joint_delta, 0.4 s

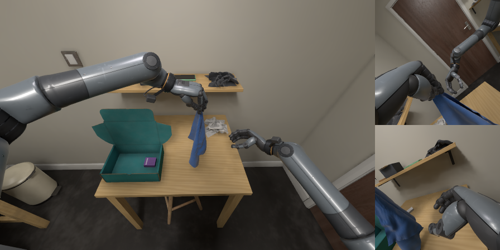R joints 0 46 -6 111 84 -40 31, 569 -214 965, 8 88 -47, 100 -9 1, 36, tips 17 21 123, 26 73 124, 6 73 125, -15 74 121. L joints 84 57 -67 99 132 -45 -48, 565 -44 1147, 7 -38 -92, 4 93 -37, 0, tips 13 -51 121, 23 -46 123, 6 -56 129, -13 -47 121. Torso joints 698. Base. Head 0 42. Camera 134 0 1460, 74 0 -67, 0 -100 0

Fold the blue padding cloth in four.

R500499500499500500499501t500499500i500500500m500500500r500500500 L622571324631341715778500t507478489i499512494m500518491r499500500 B500500500 E499500
